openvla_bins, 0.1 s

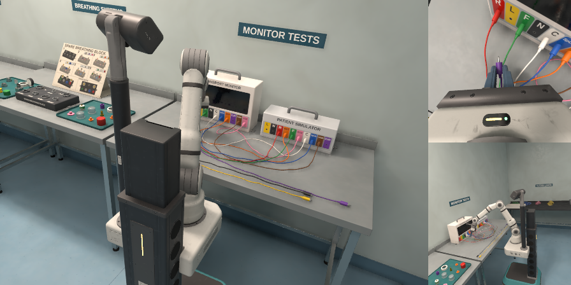R -96 -146 1625, -13 60 79, 99 0 16, 13. Base. Camera 1557, 7 -88 -47

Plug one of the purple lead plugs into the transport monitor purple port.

146 130 127 127 142 135 0 128 128 128
